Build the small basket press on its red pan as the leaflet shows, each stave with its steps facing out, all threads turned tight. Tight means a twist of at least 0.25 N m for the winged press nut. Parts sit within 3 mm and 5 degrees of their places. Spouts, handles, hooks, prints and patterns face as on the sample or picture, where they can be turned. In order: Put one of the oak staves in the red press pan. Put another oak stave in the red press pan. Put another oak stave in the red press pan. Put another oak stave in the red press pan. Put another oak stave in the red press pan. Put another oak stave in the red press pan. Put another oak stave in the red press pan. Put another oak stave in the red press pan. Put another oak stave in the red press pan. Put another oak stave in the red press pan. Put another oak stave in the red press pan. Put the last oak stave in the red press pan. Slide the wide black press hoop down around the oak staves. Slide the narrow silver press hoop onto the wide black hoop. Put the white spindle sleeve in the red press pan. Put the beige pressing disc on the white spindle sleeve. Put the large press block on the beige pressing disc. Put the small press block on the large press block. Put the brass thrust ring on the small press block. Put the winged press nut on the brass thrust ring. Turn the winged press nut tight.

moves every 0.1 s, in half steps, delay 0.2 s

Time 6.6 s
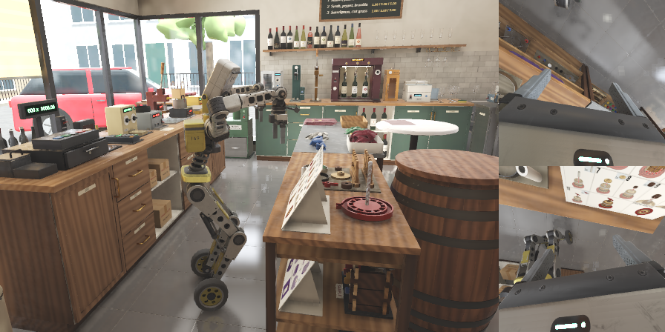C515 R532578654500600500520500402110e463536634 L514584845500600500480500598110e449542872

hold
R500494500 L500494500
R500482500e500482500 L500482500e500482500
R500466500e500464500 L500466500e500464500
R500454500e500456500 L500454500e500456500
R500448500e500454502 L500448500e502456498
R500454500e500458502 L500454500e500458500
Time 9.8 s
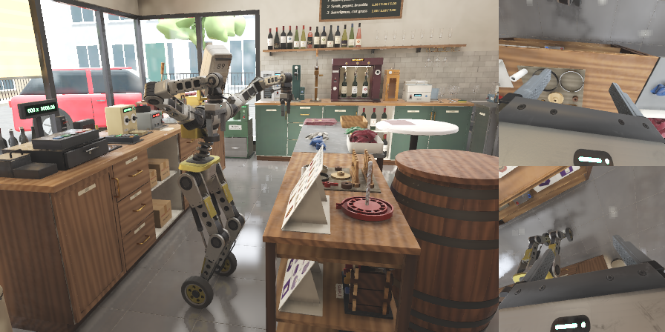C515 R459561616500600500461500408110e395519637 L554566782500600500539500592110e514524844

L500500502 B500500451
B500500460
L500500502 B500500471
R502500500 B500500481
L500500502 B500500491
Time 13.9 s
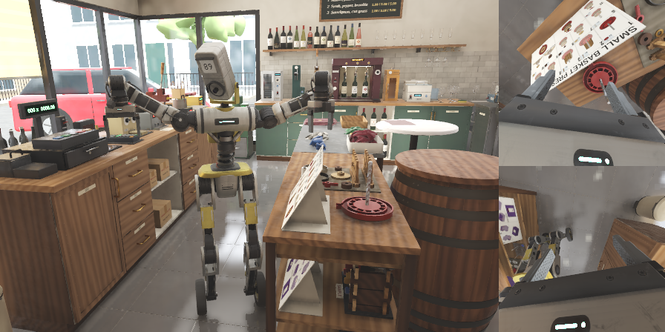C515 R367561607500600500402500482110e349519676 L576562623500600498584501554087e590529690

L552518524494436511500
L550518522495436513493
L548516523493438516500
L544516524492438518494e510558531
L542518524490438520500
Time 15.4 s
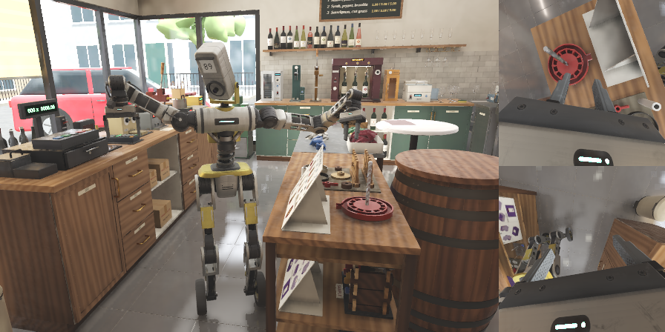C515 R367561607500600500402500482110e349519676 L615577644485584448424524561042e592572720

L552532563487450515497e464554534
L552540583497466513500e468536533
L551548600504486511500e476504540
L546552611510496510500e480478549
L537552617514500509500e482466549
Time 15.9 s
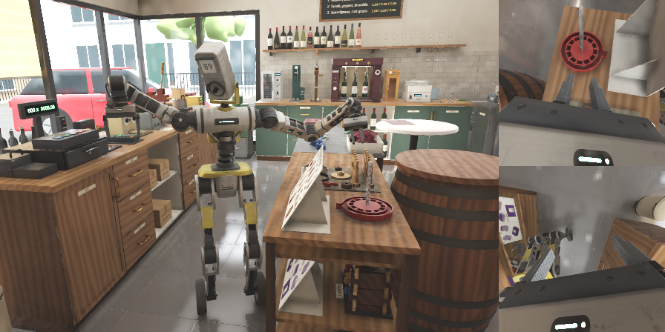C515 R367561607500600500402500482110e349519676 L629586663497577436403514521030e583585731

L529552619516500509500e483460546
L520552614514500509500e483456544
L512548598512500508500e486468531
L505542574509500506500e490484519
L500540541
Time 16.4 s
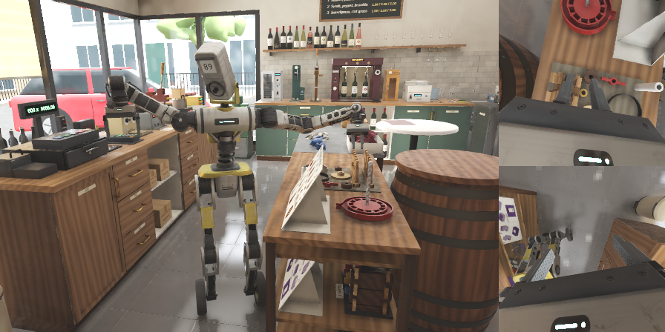C515 R367561607500600500402500482110e349519676 L638600694490584446402503522030e578576744

L499538515502500502500
L500524502
hold
hold
hold
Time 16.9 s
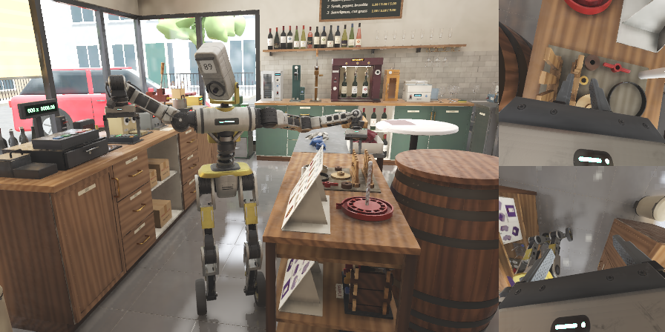C515 R367561607500600500402500482110e349519676 L639609702488585449402500522030e576576747

hold
L500478500
L502456500500498500500
L511446502500484500500
L520448508500468500500e499490504
L530454514500452500500e493498508
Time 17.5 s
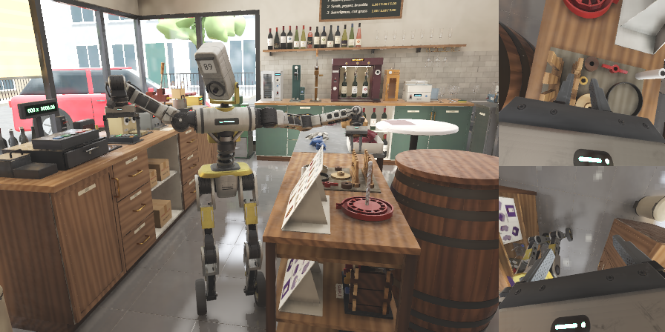C515 R367561607500600500402500482110e349519676 L639602702490585449402500520030e577574747

L535460519500440500500
L535468521500434500500
L533472522500432500500
L530478524500432500500e481498518
L526482527500432500500e486502513
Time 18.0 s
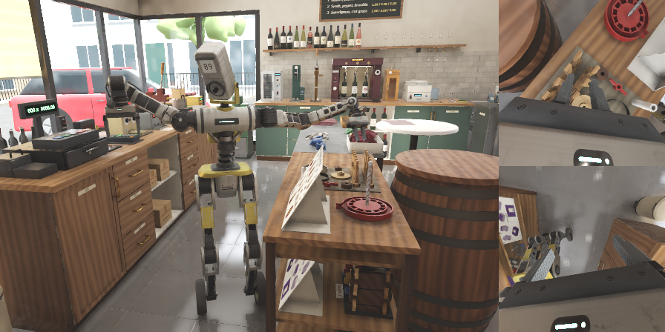C515 R367561607500600500402500482110e349519676 L648591706516585450405500469030e574571750

L524486528500432500500
L520488528500432500500
L516492529500432500500
L514496530500432500500e491492508
L511500532500432500500e498494502
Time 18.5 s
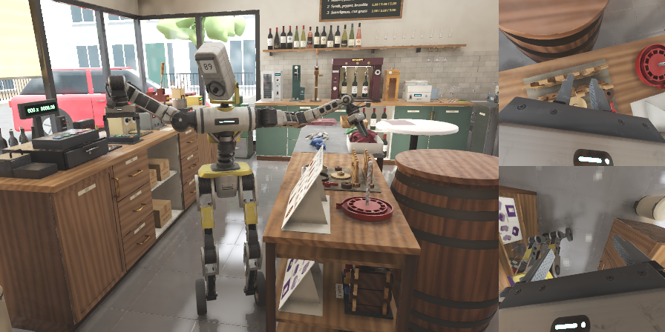C515 R367561607500600500402500482110e349519676 L654587714543585470443500418030e570570755

L507502533500432500500e502494500
L503504534500432500500
L501506533500432500500
L499510533500432500500
L495514534500432500500e516498487
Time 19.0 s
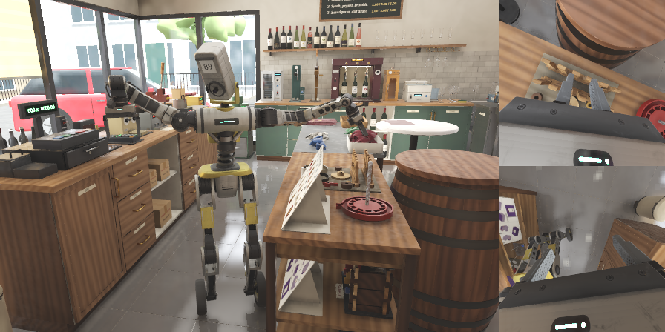C515 R367561607500600500402500482110e349519676 L657587723552585502504500400030e570567755

L491518535500430500500
L487520533498432500500
L483524534500432500500
L480528533500432500500e514478489
L478534533500434500500e512468491
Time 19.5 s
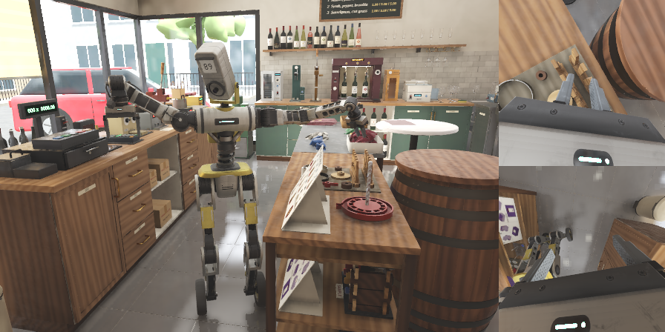C515 R367561607500600500402500482110e349519676 L654592732540585533564500423030e574565752

L474540532500436500500e511470492
L473544528500442500500e512480489
L476546521500452500500e507490492
L486546511500472500500e505490495
L495540505e502494498
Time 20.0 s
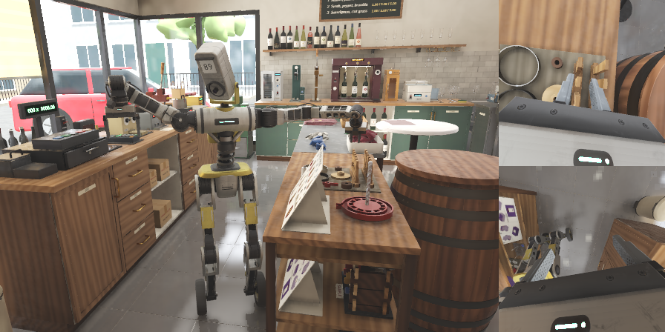C515 R367561607500600500402500482110e349519676 L648602740515585550596500471030e577559749

L500522500
L500506500
hold
L500500500
hold
hold
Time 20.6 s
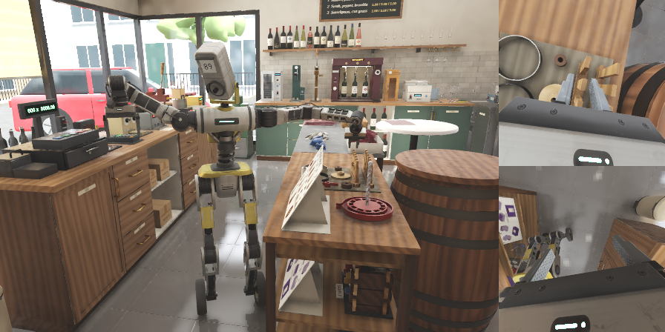C515 R367561607500600500402500482110e349519676 L647609742511585551598500479030e578558748

L500480500
L499460496
L496460482e503480495
L496472462e508470488
L492484430e517464476
L488498402e527464462
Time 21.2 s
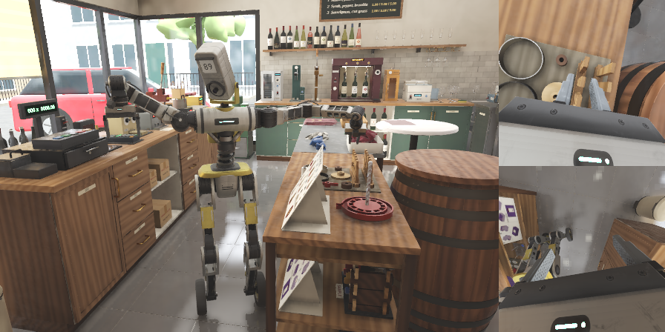C515 R367561607500600500402500482110e349519676 L646602739511585551598500479030e578555748

L485514387e535476450
L484526383e537492443
L486538403
L490546431
L494550462
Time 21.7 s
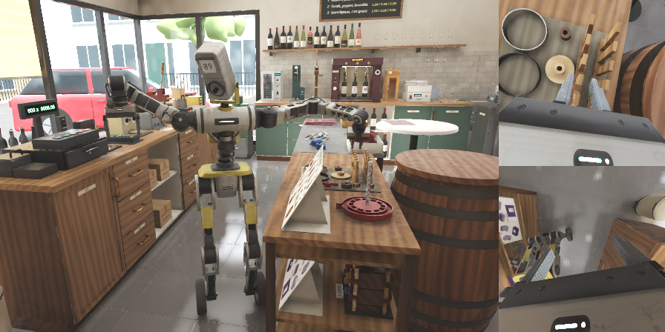C515 R367561607500600500402500482110e349519676 L642605711511585551598500479030e586548737

L497552486
L500546498
L500536502
L500520500
hold
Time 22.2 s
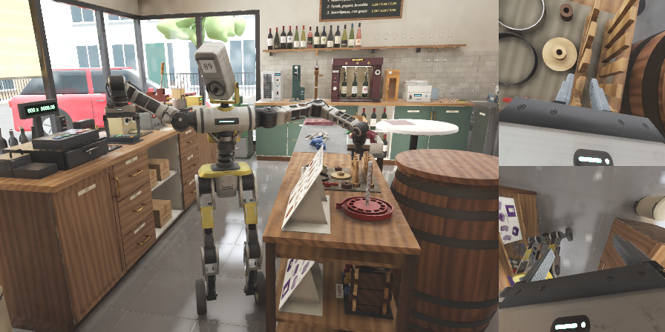C515 R367561607500600500402500482110e349519676 L641618705511585552598500479030e590551729

L500500500
hold
hold
L500500500500500500470
hold
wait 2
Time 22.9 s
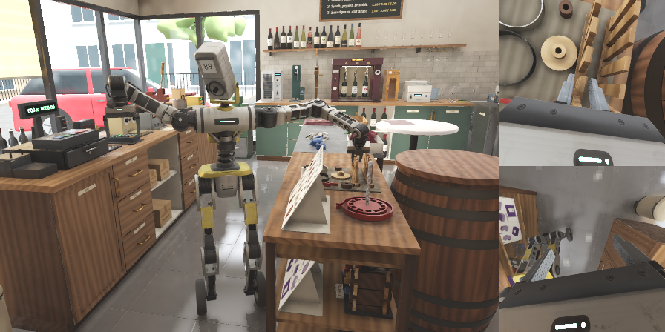C515 R367561607500600500402500482110e349519676 L641619705511585551598500479012e590551729

L500490500
L500472500
L497456496500502498500
L492448491500508500500
L484450483500516500500
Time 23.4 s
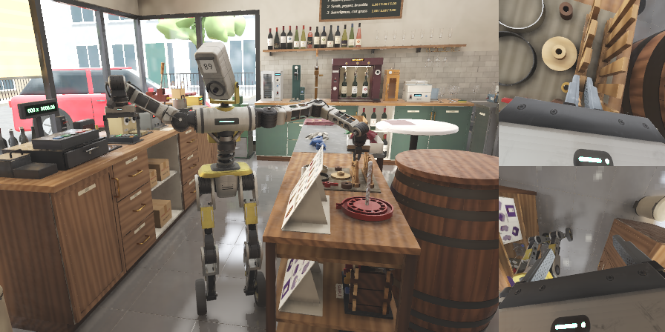C515 R367561607500600500402500482110e349519676 L641617704511585551598500479011e590550729

L478460474500524500500e491498516
L475470470500528500500
L477478468500530500500
L476480464500532500500
L475480458500538500500
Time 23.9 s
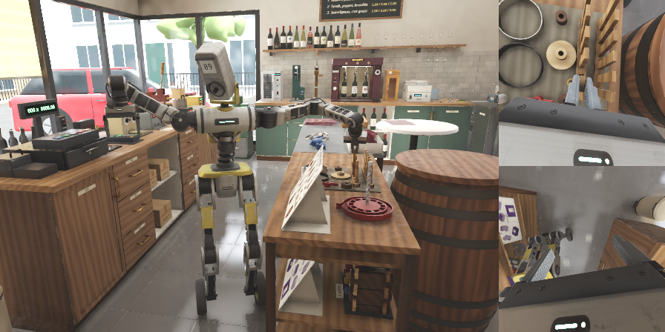C515 R367561607500600500402500482110e349519676 L636605699520585548593500462011e587549734

L474482452500544502500
L472482445500548502500
L473482438500554500500
L476482432500560500500e502506500
L479484429500562500500e505508493
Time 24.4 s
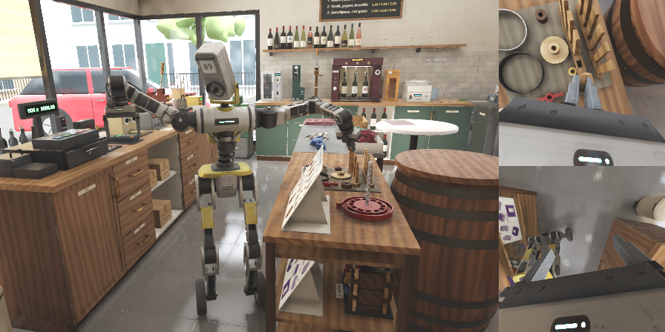C515 R367561607500600500402500482110e349519676 L629599687536585537572500430011e587548735

L481488426500562500500e505508495
L485490426500564500500
L489490427500564500500
L493490426500564500500
L495492426498564500500
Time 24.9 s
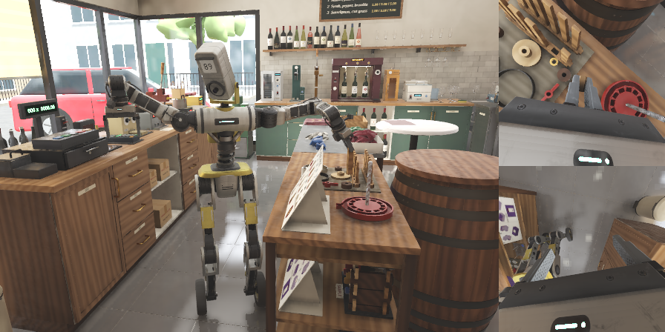C515 R367561607500600500402500482110e349519676 L623595668551585511520500402011e588549733

L499494427498564500500
L501494426500564500500
L505496425500564500500
L510500429500564500500
L512502430500564500500
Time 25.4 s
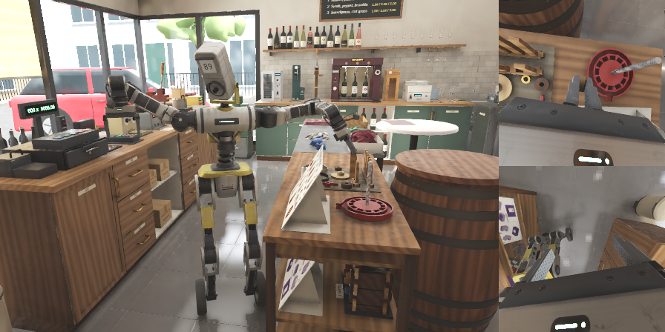C515 R367561607500600500402500482110e349519676 L621593647548585479461500408011e589550730

L516502429500564500500
L520502430500564498500
L525506432500564498500
L527510433500564500500
L532512436500562500500
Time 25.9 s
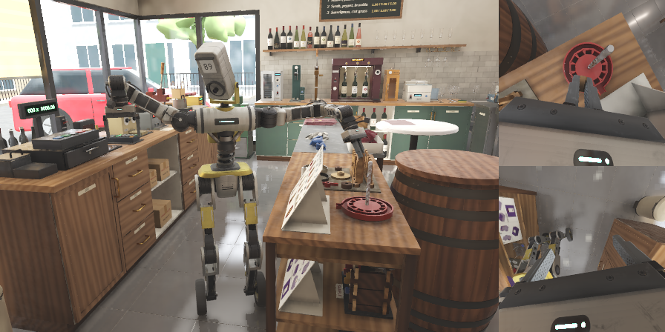C515 R367561607500600500402500482110e349519676 L624594627528585456415500447011e593552722

L536516439500558498500
L542522444500556498500
L539528453500550498500
L535538464500538498500
L526544476500524498500
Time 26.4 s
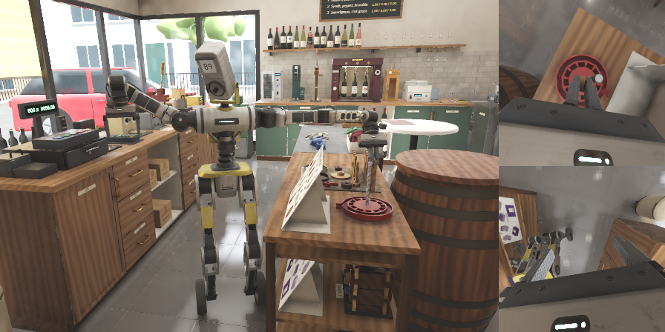C515 R367561607500600500402500482110e349519676 L633598610499585448400499501011e596559700

L512542491500512498500
L506532501
hold
hold
L500500502
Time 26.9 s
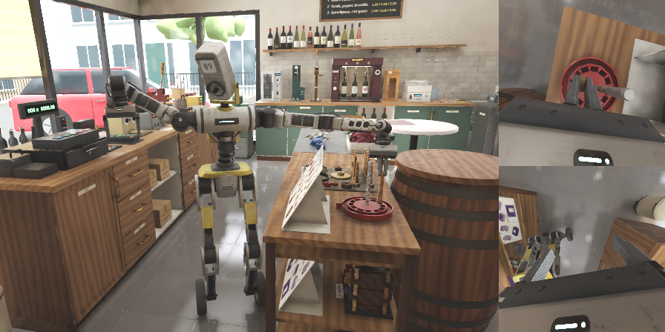C515 R367561607500600500402500482110e349519676 L638608604489585449402500522011e595564684

hold
hold
L500500500
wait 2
L504504499
L510510500500498500500
L513512501
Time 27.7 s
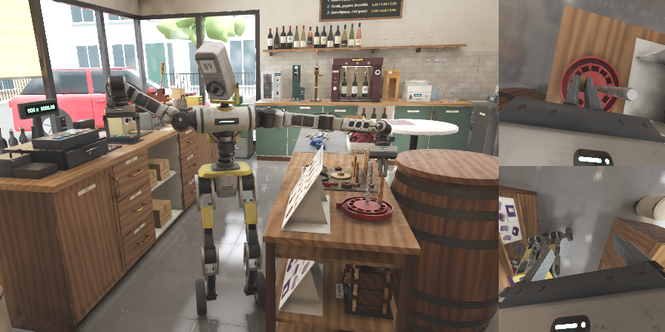C515 R367561607500600500402500482110e349519676 L638609604489585449402500522011e595564684

L511514502500498500500
L506518501
L504522499
L502522500
L500528500
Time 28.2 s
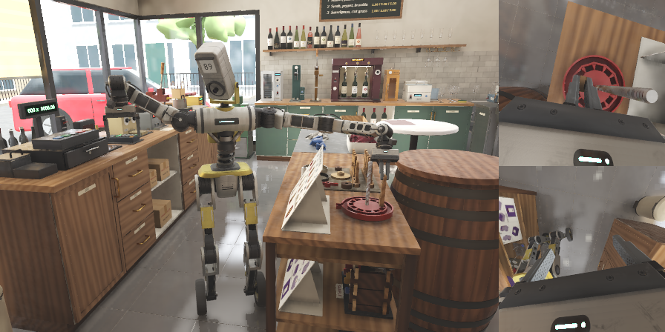C515 R367561607500600500402500482110e349519676 L641613604489585448402500520011e594565682

L502530500
L502530500
hold
hold
L500518500
L500506500
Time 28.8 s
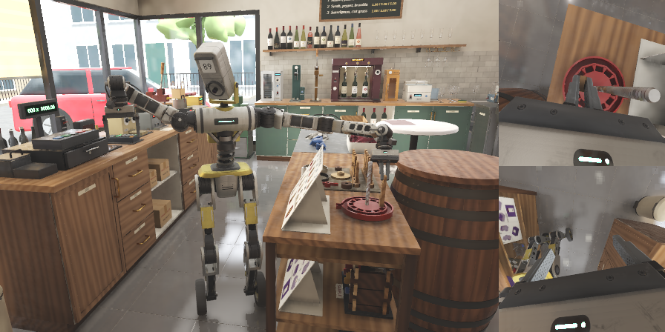C515 R366561607500600500402500482110e349519676 L641613604489584447402500520011e594566681

L500494500
L500484502
L500484500
hold
L500500500
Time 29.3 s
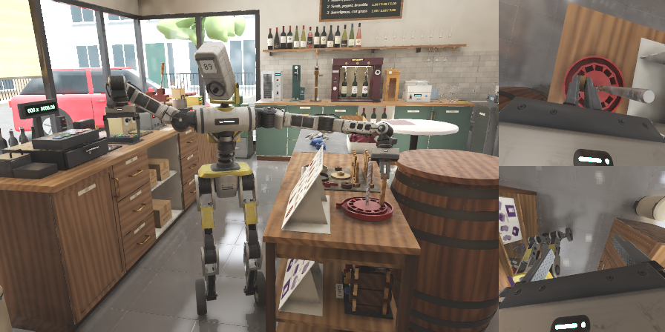C515 R367561607500600500402500482110e349519676 L641611604490585449402500520011e594565682

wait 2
L500510500
L500520500
L500526500e500502500
L500524500
L500526500
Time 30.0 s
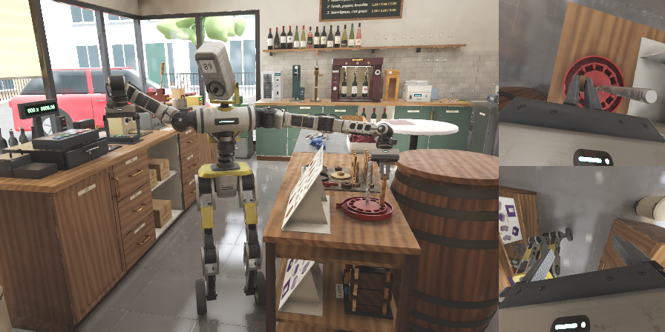C515 R367561607500600500402500482110e349519676 L641613604489585449402500520011e594565681

hold
hold
L502516498
L502504498
L500492500
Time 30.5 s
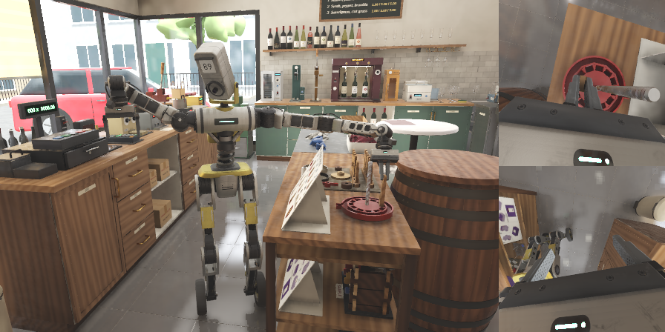C515 R367561607500600500402500482110e349519676 L641613604489584447402500520011e594565682

L500482500
L500482500
L500494500
hold
hold
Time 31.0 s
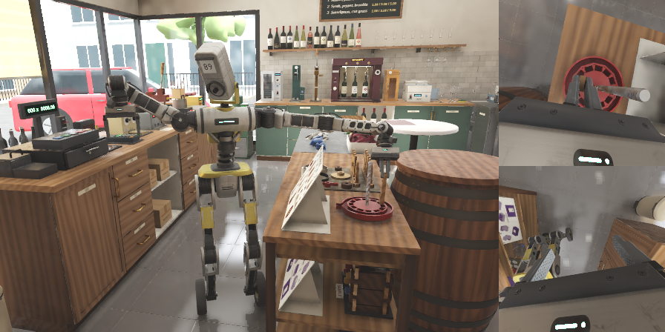C515 R367561607500600500402500482110e349519676 L641610604489585449402500520011e594564682

hold
L500510500
L502520500
L502526500498502500500
L500526500
L498526498
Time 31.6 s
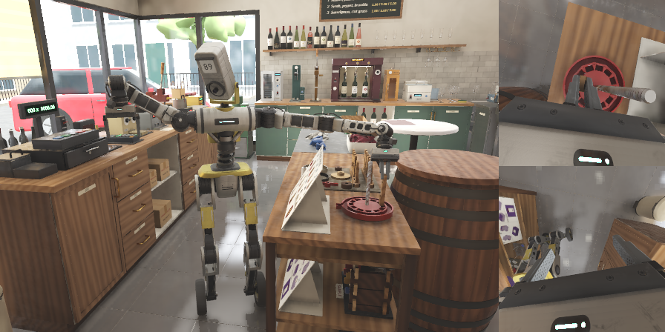C515 R367561607500600500402500482110e349519676 L641612604490585449402500520011e594564681

L500526498504500499500
hold
hold
L499514496
L499502496
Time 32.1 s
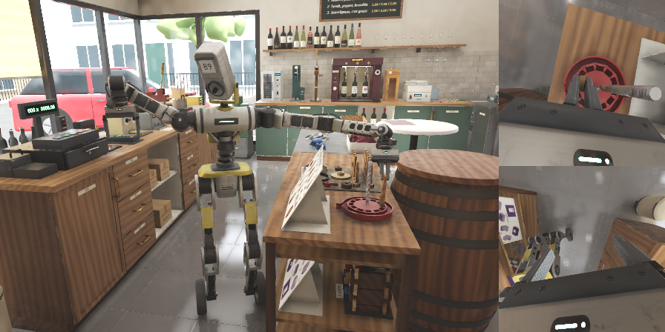C515 R367561607500600500402500482110e349519676 L641613605489584447402501520011e594565682

L500492498
L498482500
L498482500
hold
hold
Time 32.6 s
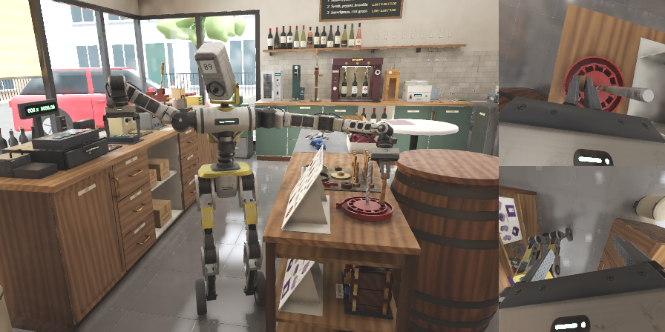C515 R367561607500600500402500482110e349519676 L641610604489585448402501521011e594564682

hold
hold
L499482506500502500500
L496466519500506500500
L485460544500516500500
L470466563498526500500
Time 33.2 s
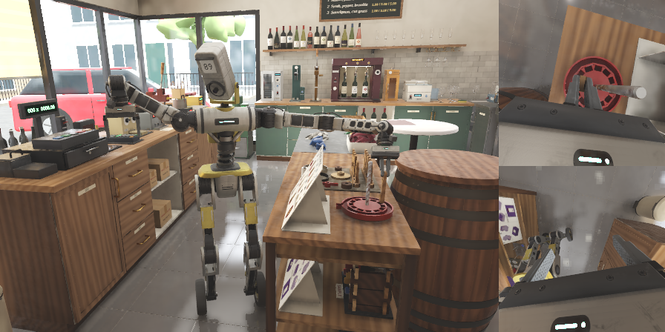C515 R367561607500600500402500482110e349519676 L641608605489585448402501522011e594563682

L451478567498534502500
L430488557498540502500
L414500530498544502500
L409512507498542502500
L420524490500532502500
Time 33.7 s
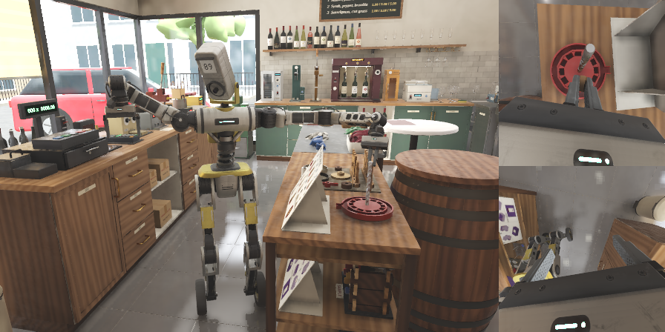C515 R367561607500600500402500482110e349519676 L629601620475584453413501549011e596559700

L441532482500522502500
L467538487
L489538494
L500524500
hold
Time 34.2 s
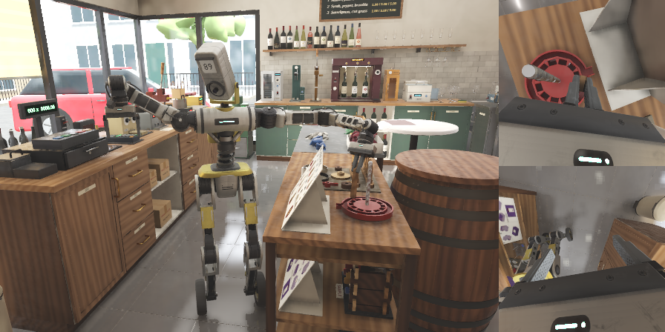C515 R367561607500600500402500482110e349519676 L613609618464584459425500567011e596560703

L500500500500502500500
hold
hold
hold
L500506500
L500514500
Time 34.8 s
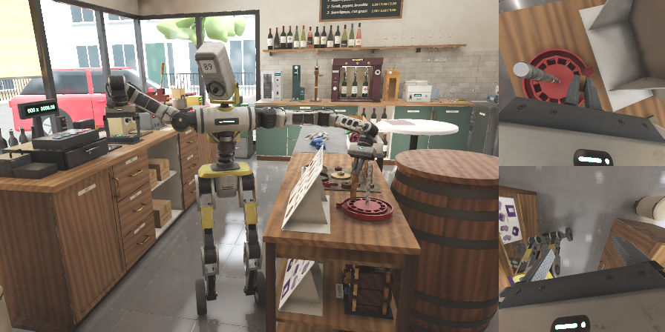C515 R367561607500600500402500482110e349519676 L613611618463584459426500567011e596560703

L500520500
L500520500
L500520500
L500518500
L500510500
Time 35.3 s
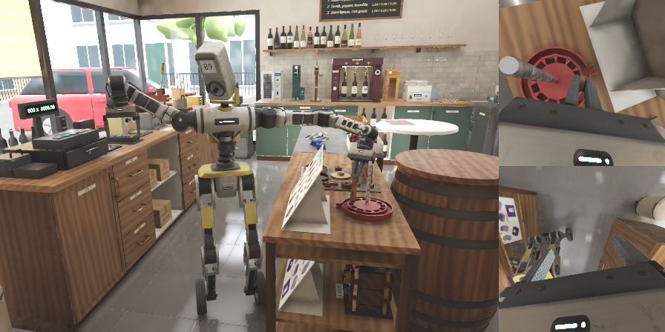C515 R367561607500600500402500482110e349519676 L613615618463584459426500567011e596561702

hold
hold
L500502500500500500513
hold
hold
hold
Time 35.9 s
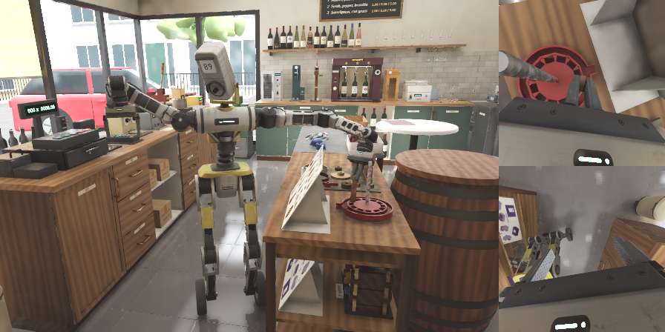C515 R367561607500600500402500482110e349519676 L613617618463584459426500567022e596561702

L498490500
L500472500
L503458505500498500500
L506454517500496500500
L511454541500494500500
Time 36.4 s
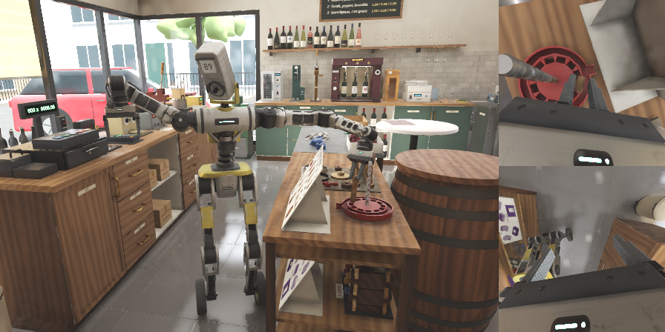C515 R367561607500600500402500482110e349519676 L613614618463584459426500567024e596561703

L520452565500490500500
L527452590500486500503
L530458606500484500500e479472584
L531468612502484500500e468472584
L534476615502482500500e467474576
